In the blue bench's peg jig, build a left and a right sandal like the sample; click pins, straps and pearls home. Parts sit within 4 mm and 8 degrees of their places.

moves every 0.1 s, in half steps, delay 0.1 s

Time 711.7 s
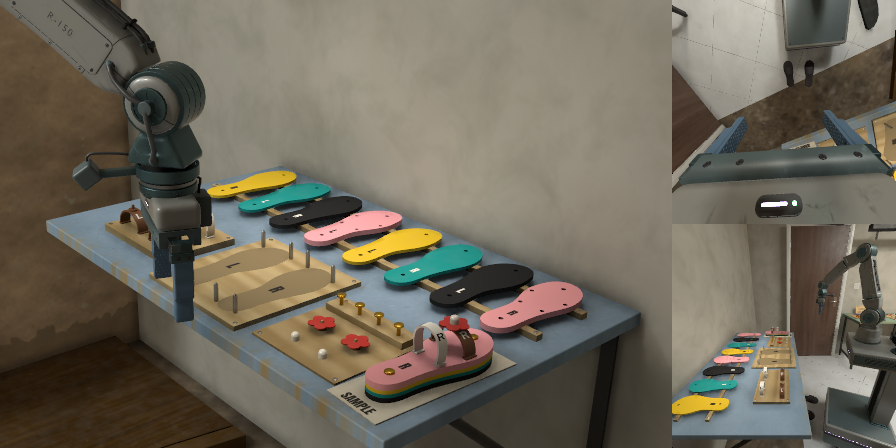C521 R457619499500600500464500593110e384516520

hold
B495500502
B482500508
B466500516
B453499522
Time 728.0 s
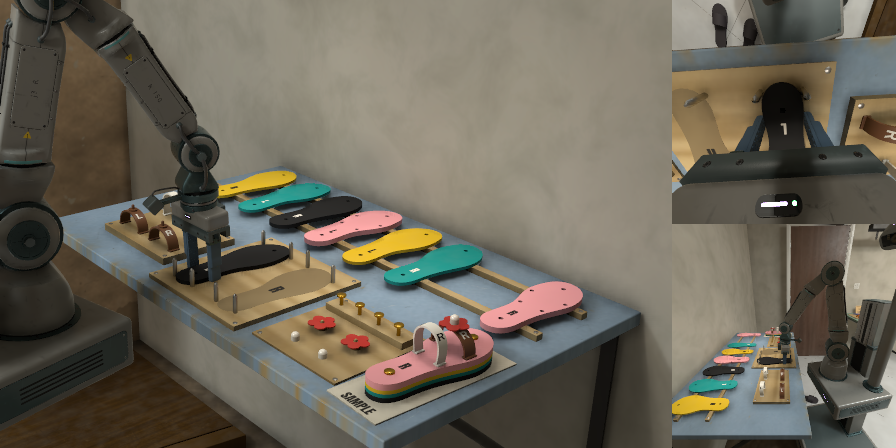C521 R447674636504600503432500573056e394547612

hold
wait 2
R500486500
R502472505500500500505
R518464534
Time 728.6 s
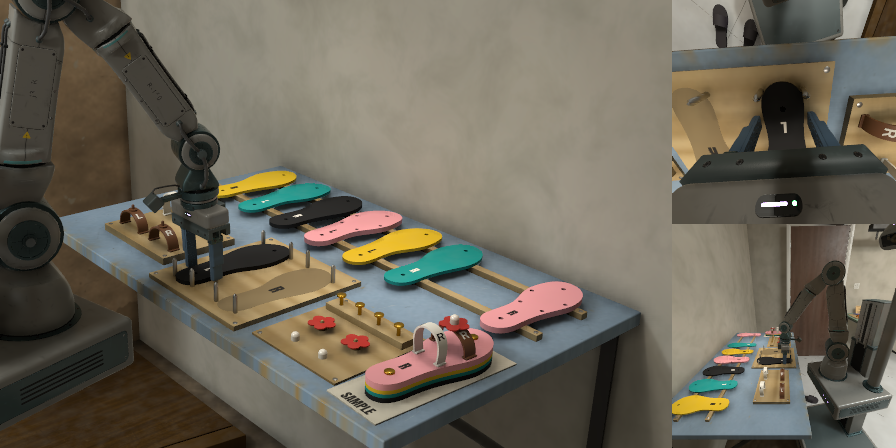C521 R447672636503600503432500574066e393547611

R537466565
R551474587497502501500
R554482595497504501500
R556488597499504502500
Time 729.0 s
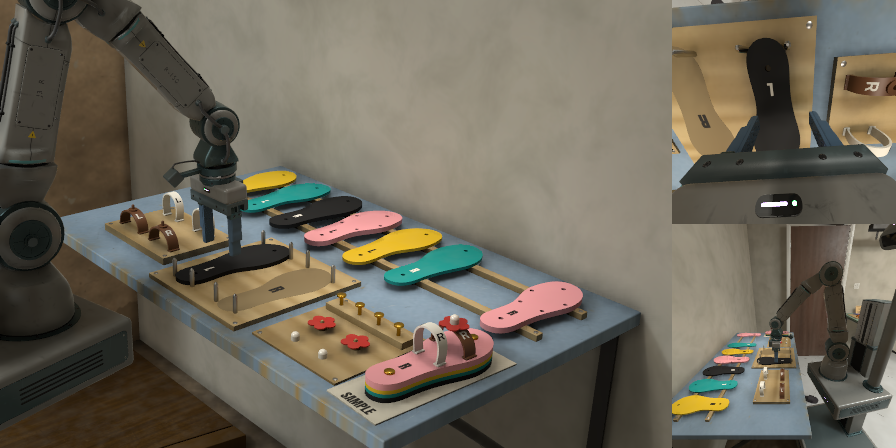C521 R455666650503600502433501574071e396547614

R558490598499504502500
R557492600
R557494600499502502500
R557496600499504502500
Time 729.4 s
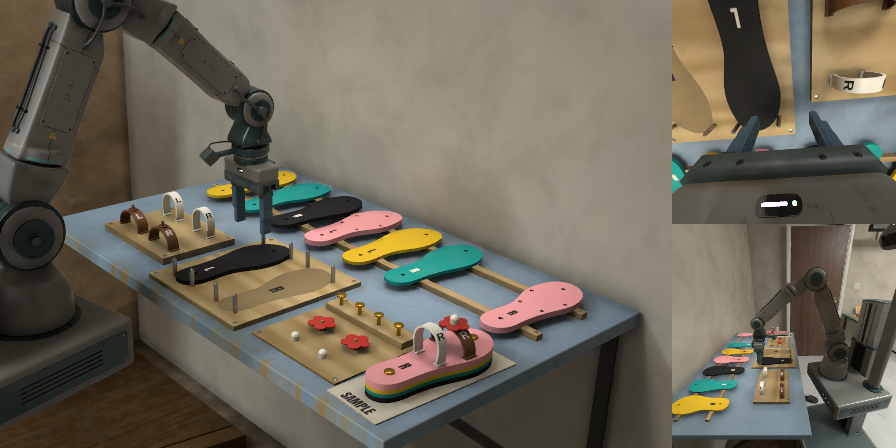C521 R467664671502600501435501576071e408553626

R558496598499504502500
R556498597500504500500
R553500594500504500500
R546504581
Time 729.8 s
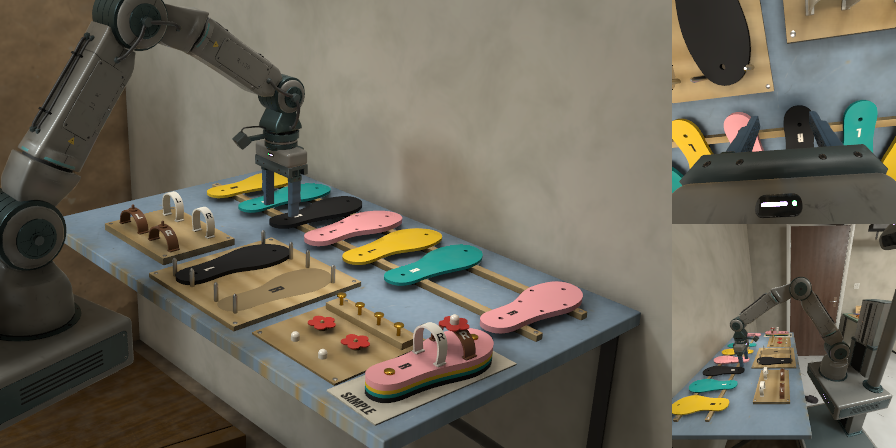C521 R479663692500600500437500578071e419562639

R538506563500502500500
R524506542
R515508524
R509506511
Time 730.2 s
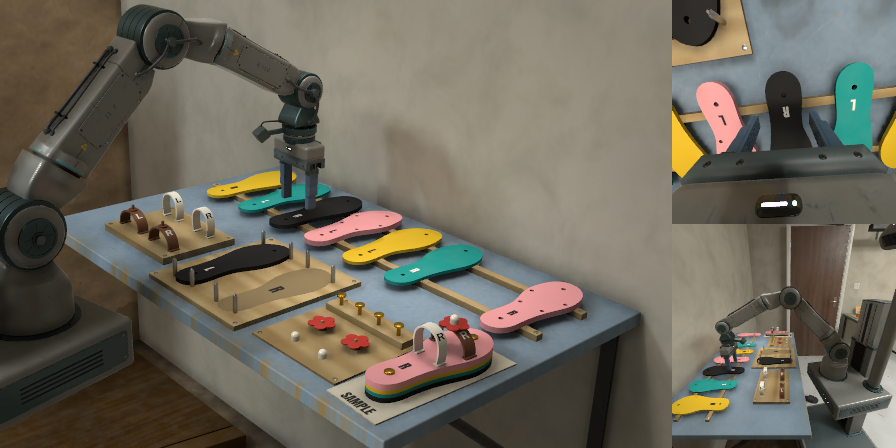C521 R486664703500600499438501578071e426572649

R505504504
R500502500
hold
R500500500
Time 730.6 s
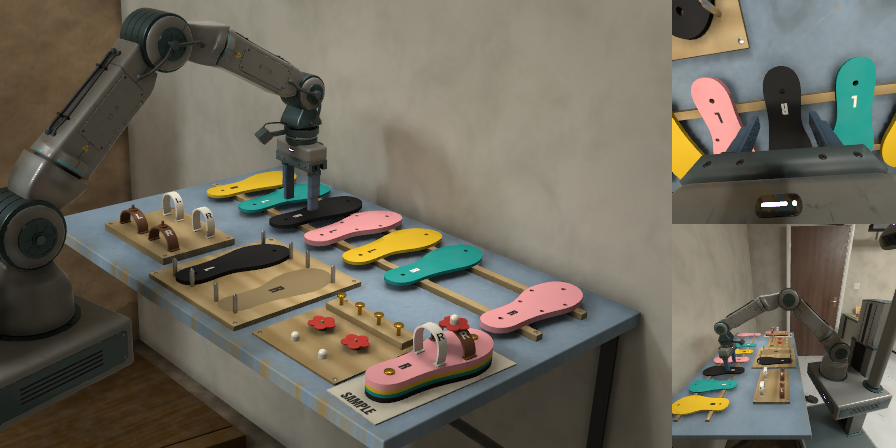C521 R487665705500600499438501578071e427573650

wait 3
R500506500
R500514500
R499524502
R497532501
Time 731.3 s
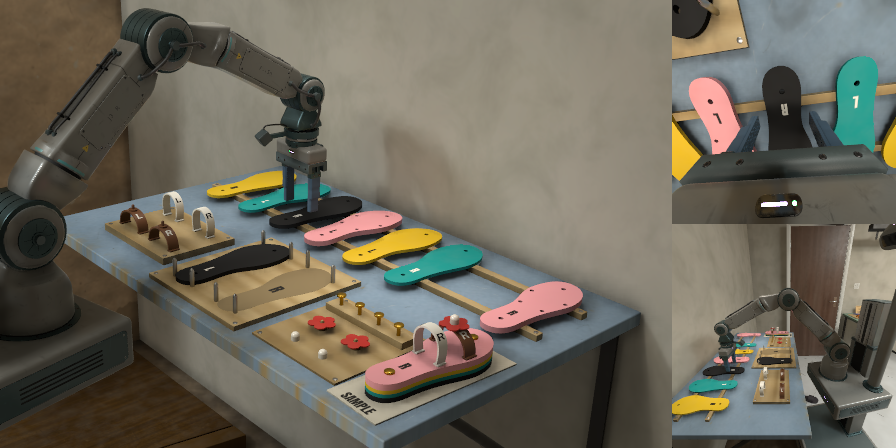C521 R487667705500600499438501578071e427574650

R498532499
R500526500
R502514501
R500506500
